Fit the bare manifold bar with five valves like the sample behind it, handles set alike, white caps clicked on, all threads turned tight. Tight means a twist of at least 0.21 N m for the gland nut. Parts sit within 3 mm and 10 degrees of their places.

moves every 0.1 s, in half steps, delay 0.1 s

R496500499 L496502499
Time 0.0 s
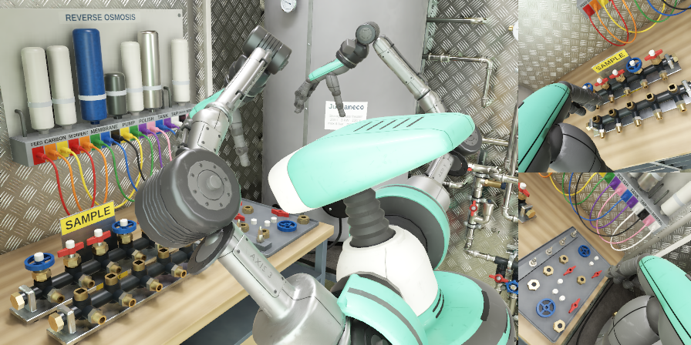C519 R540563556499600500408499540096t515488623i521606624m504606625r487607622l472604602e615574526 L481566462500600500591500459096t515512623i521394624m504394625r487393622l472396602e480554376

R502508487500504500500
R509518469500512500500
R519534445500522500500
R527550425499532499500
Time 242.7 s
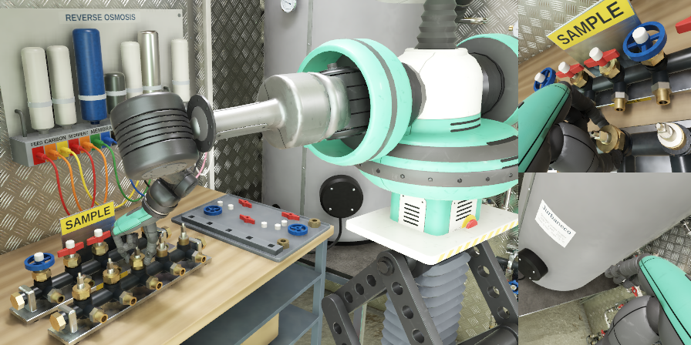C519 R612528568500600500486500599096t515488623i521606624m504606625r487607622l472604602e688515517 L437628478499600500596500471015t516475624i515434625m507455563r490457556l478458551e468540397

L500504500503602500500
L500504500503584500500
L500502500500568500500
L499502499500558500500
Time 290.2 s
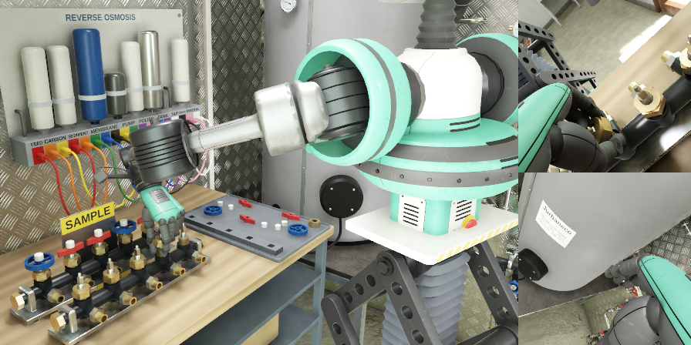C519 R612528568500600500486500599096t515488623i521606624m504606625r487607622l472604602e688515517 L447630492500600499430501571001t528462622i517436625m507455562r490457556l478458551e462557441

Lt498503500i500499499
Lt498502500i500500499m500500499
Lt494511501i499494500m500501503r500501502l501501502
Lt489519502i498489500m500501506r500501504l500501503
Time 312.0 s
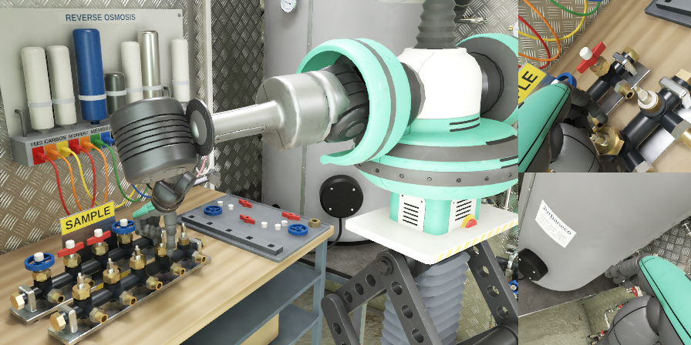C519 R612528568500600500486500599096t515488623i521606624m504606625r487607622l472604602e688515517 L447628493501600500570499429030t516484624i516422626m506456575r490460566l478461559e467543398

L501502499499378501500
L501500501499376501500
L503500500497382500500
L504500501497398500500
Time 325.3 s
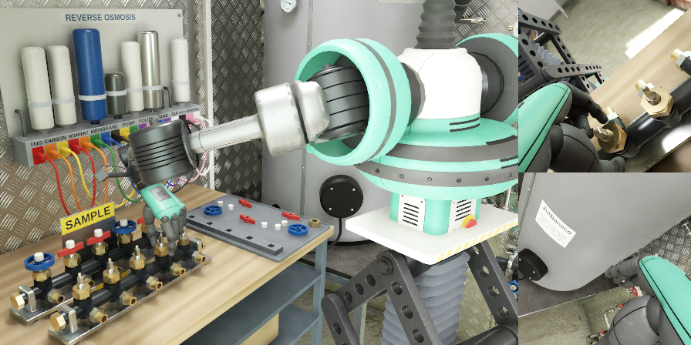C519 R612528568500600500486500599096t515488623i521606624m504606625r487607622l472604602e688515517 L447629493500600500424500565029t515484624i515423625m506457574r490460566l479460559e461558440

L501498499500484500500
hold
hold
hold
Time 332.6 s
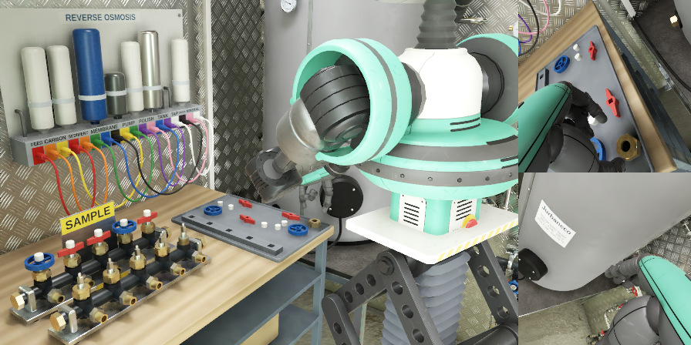C519 R612528568500600500486500599096t515488623i521606624m504606625r487607622l472604602e688515517 L541635566500600500585500448030t515484624i515422625m506457575r491460565l479461559e509582486

hold
L500500500
L500504500
L501516499e499496504
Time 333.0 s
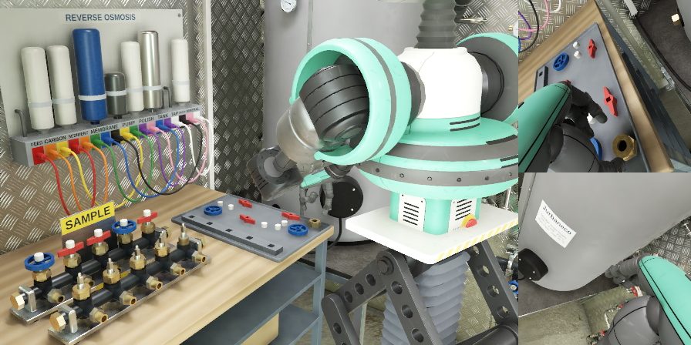C519 R612528568500600500486500599096t515488623i521606624m504606625r487607622l472604602e689515517 L541636566500600500586500449030t515484624i515422625m506457575r491460565l479461559e509582486

L503528497500502500500e496492507
L501534499e500496506
L501534499
L499530499
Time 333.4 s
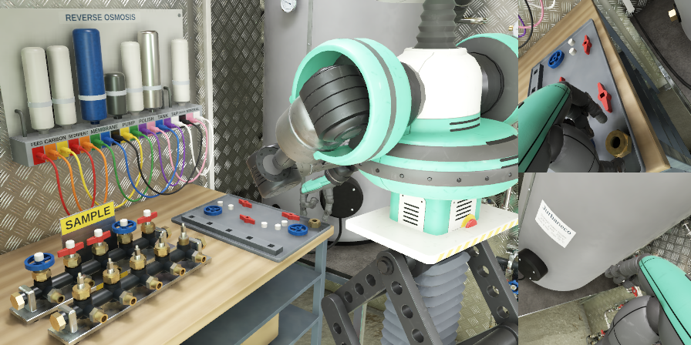C519 R612528568500600500486500599096t515488623i521606624m504606625r487607622l472604602e688515517 L542641566500600500586500448030t515484624i515422625m506457575r491460565l479461559e509581487

L501524499
L500514500
hold
hold
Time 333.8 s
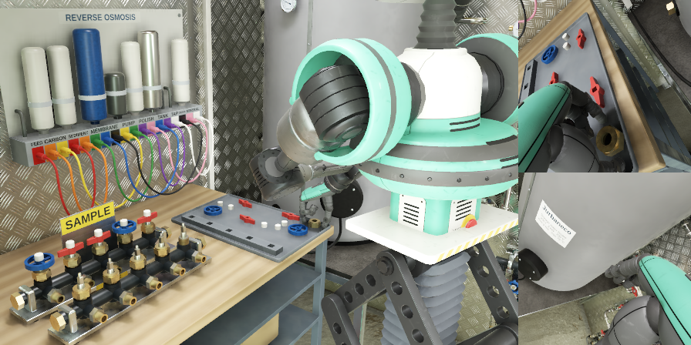C519 R612528568500600500486500599096t515488623i521606624m504606625r487607622l472604602e688515517 L542645566500600501586500448030t515484624i515422625m506457575r491460565l479461559e510582486

Li501501500
Lt500500501
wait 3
L499504499t501498500i500502500
L499502499t501495500i500505500
hold
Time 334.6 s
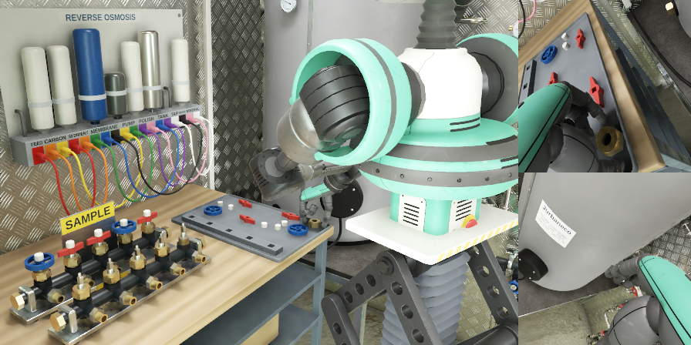C519 R612528568500600500486500599096t515488623i521606624m504606625r487607622l472604602e688515517 L542645566501600500585500448028t515483625i515423625m506457575r491460565l479461559e510582486

Lt500494500i499505500
Lt500494500i499505500
Lt500494500i500505500
Lt500493499i500505500
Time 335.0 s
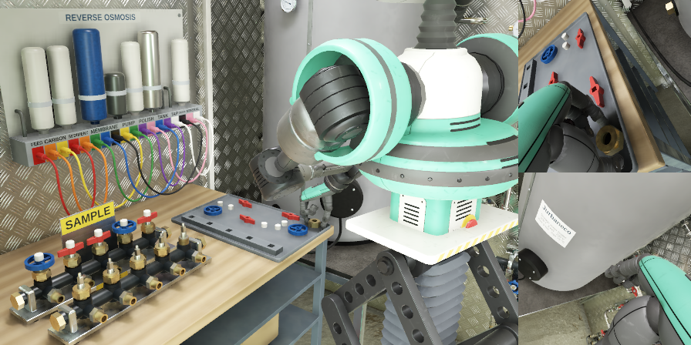C519 R612528568500600500486500599096t515488623i521606624m504606625r487607622l472604602e688515517 L542645566500600500585500448021t515480625i515430625m506457574r491460565l479461559e510582486

Lt500493499i500506500
Lt500496500i500506500
Lt501495499i501504499m500499499
Lt501489497i501509497m500500498r500499498l500499498
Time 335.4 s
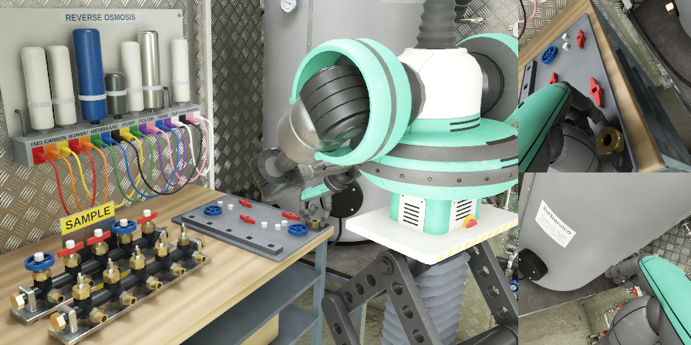C519 R612528568500600500486500599096t515488623i521606624m504606625r487607622l472604602e688515517 L542645566500600501586500448017t515477625i515433626m506457574r491460565l479461559e510582486

L499498499t501484496i502514496m500500497r500500497l501500497
L497480497i502514496m500500497l501499497
L490460493t501487497i502512497m500500497r500500497l501499497
L463448474500502500500t501492498i501508498m500500497
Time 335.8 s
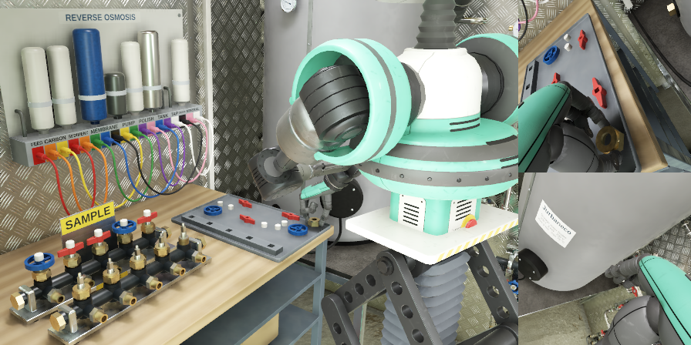C519 R612528568500600500486500599096t515488623i521606624m504606625r487607622l472604602e688515517 L541643566500600500585500448016t515475624i515434625m506456571r491460563l479461556e510582486

L432448454t500493499i500506499m500500497r499500497l500500498e415488463
L411446439497504500500i500507498m500500497r499500497l500500498
L402446431497504500500t501490498i501509498m500500497
L397448427499504499500t501489498i502511497m500500497r500499498l500499498
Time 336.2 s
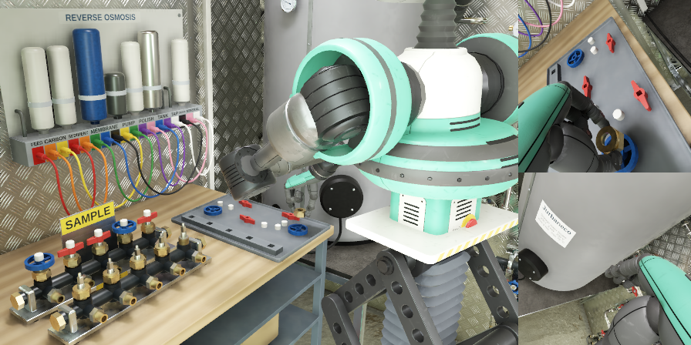C519 R612528568500600500486500599096t515488623i521606624m504606625r487607622l472604602e689515517 L528632556500600500584500446016t515476624i515433625m506456567r490460559l479460553e495580480

L394450427500504500500t501487497i502512497m500500497e403470413
L393452426500506500500t501486497i502513497m500499498e410460406
L393456426t501485496i502514496m500499498r500499499l500499499e420456399
L392460424497504500500m500499499
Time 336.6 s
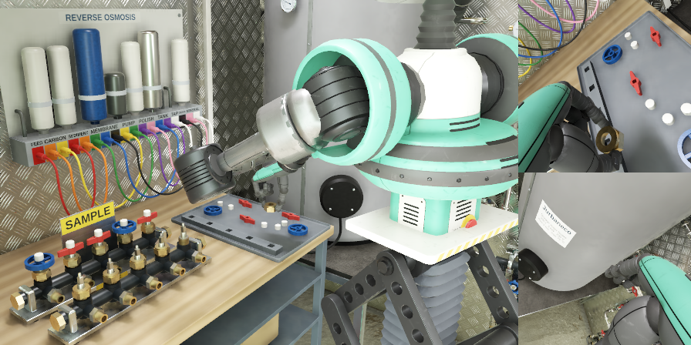C519 R612528568500600500486500599096t515488623i521606624m504606625r487607622l472604602e688515517 L507622541500600501582500443016t515475624i515433626m506456564r490459557l479459552e476575462

L392464424497504500500r500499499
L392468424500506500500r500499499
L392472424500506500500
L390478423e480432380
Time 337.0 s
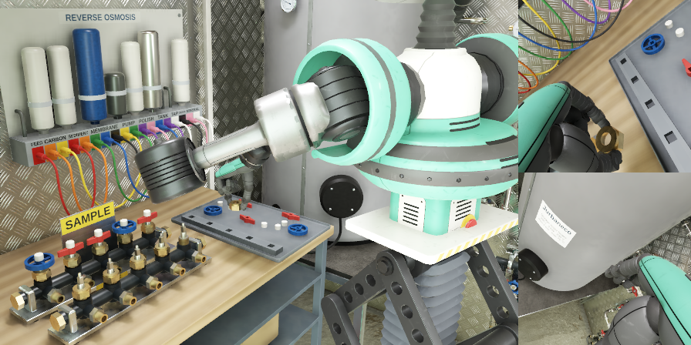C519 R612528568500600500486500599096t515488623i521606624m504606625r487607622l472604602e688515517 L484615526500600501580501440016t515475624i516433625m506455563r490458556l478458551e464565438

L392482424499504499500
L397486430
L411492439500504500500t501487497i501513496r499499499
L441508460t502485497i502515496
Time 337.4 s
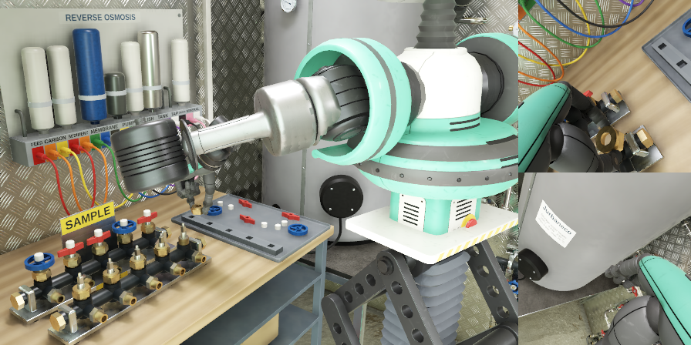C519 R612528568500600500486500599096t515488623i521606624m504606625r487607622l472604602e689515517 L463612511500600500579500438016t515475624i516433625m506455563r490458556l478458551e462552415

L470522479
L492520494t501487497i502513496
L499508499t500491498i501509498
Lt500494499i500507499r500500501
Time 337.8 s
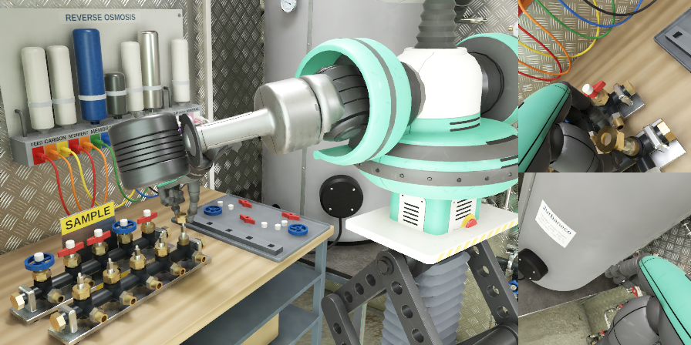C519 R612528568500600500486500599096t515488623i521606624m504606625r487607622l472604602e689515517 L457615507500600500578500437016t515475624i515433625m506455563r489457556l478458551e464548408

L500500500m500500501l500500501
Li501507498m500500502r500501501
L499504501r500501501l501501501
L497510500499500501500
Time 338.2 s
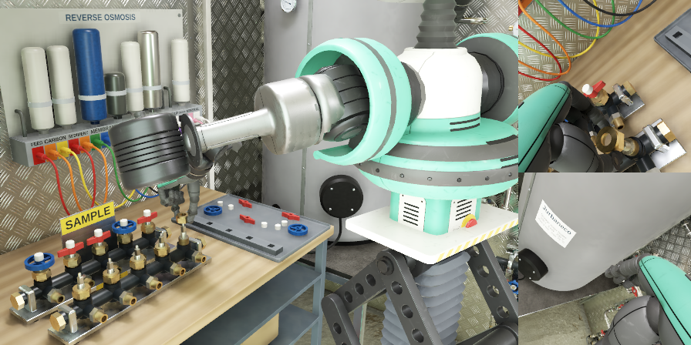C519 R612528568500600500486500599096t515488623i521606624m504606625r487607622l472604602e689515517 L457615507500600500578500437017t515476625i515433626m506455564r490458557l478458552e464548408

L499518499
L499526499
L500532500
L500534500
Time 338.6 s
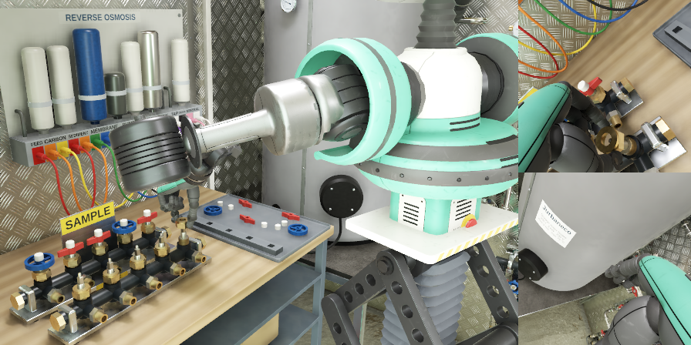C519 R612528568500600500486500599096t515488623i521606624m504606625r487607622l472604602e689515517 L457620507499600499578500437017t515476625i515433625m506455565r490458557l479459552e464550409

L500530500
L500526500
L500520500
L500518500
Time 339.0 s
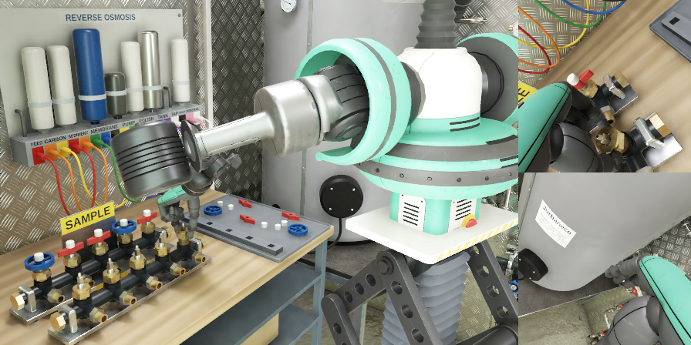C519 R612528568500600500486500599096t515488623i521606624m504606625r487607622l472604602e689515517 L457626507499600499578500437017t515476625i515433625m506455565r490458557l479459552e464552410

L500514500
L500512500
L501508499
Lt500491498i501508498
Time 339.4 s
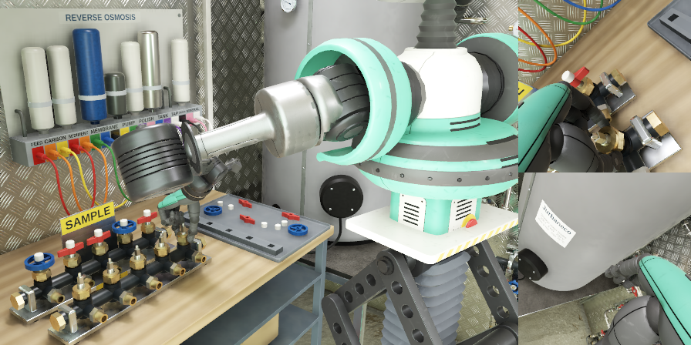C519 R612528568500600500486500599096t515488623i521606624m504606625r487607622l472604602e689515517 L457628507499600500578500437017t515476625i515433625m506455565r490458557l479459552e464553411

L501504499500500500500t500489498i501509498m500500499r500499499
Lt500488497i501511497l500499499
L499504499t501487497i502512497m500500499
L499504499500506500500t501483496i502516496
L499504499500530500500t502480494i503519494m500500499
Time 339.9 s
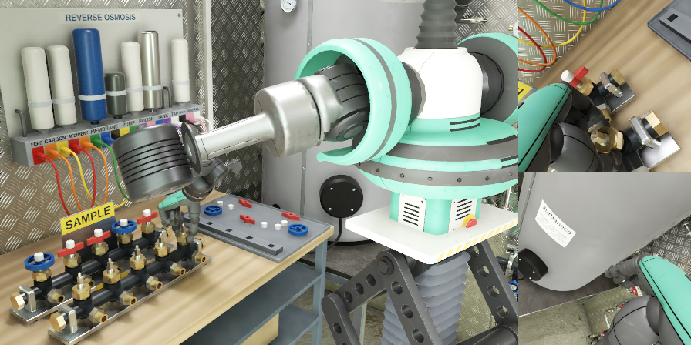C519 R612528568500600500486500599096t515488623i521606624m504606625r487607622l472604602e689515517 L457628507499600500578501437016t515475624i515434625m507455564r490457557l478458551e464553411

L500504497500558500500t502479494i503519494
L500504497499576499500r500499499
L500504497499584499500
L501502499499580499500
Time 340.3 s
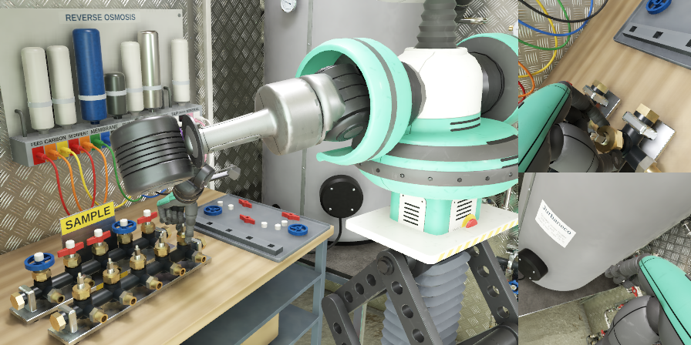C519 R612528568500600500486500599096t515488623i521606624m504606625r487607622l472604602e689515517 L457628507499600500547500412015t516475624i515434625m507455563r490457556l478458551e465549406

L500502497500574500500
L499502499501570499500
L499502499501568499500
L499502499500570500500t500480495i503520494
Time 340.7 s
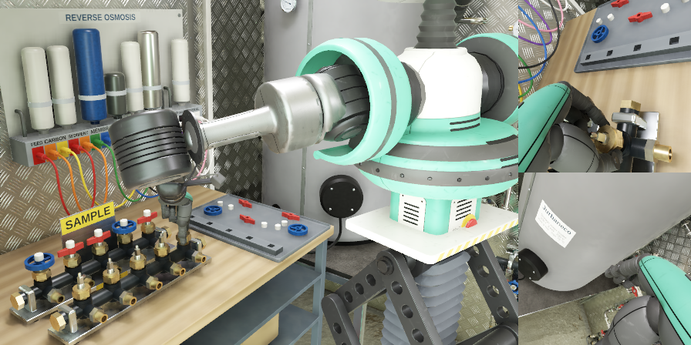C519 R612528568500600500486500599096t515488623i521606624m504606625r487607622l472604602e689515517 L457628507499600500497500400015t516475624i515434625m507455563r490457556l478458551e464547405

L500502500500576500500e490512532
L500502500500584497500
L500502500500598497500
L500502500501610499500
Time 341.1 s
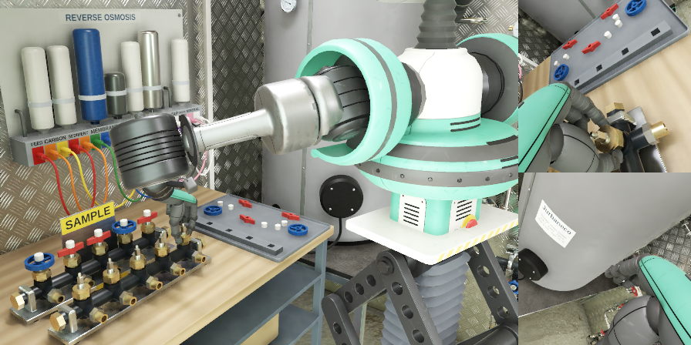C519 R612528568500600500486500599096t515488623i521606624m504606625r487607622l472604602e688515517 L457628507499600501446500416015t516475624i515434625m507455563r490457556l478458551e463549411

L500502500500616500500
L499502499499618499500e494524605
Re500496494 L499502499499620499500t498480494
L500500500499620499500
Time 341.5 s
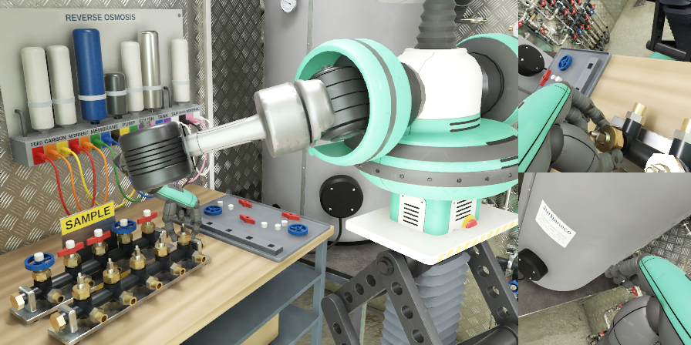C519 R612528568500600500486500599096t515488623i521606624m504606625r487607622l472604602e688515517 L457629506500600502402500480015t516474624i515434625m507455563r490457556l478458551e461556428

L499500501499620501500
L499502501499620501500
L499500501499618501500e512492569
L499500501497616500500
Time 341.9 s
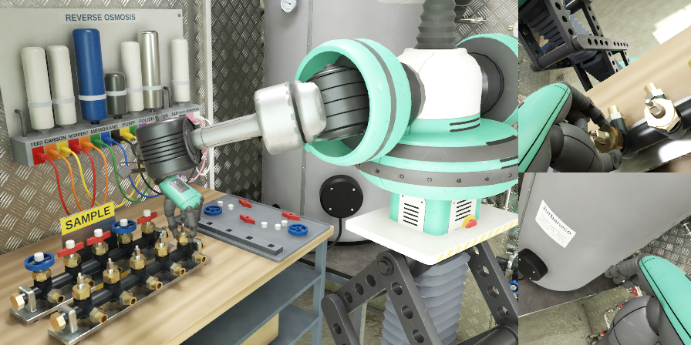C519 R612528568500600500486500599096t515488623i521606624m504606625r487607622l472604602e688515517 L457629506501600501419500558015t515474624i515434625m507455563r490457556l478458551e462558447

L499500501497604500500
L499500501497586500500e503484520
L500500500500554500500
L500500500500524500500
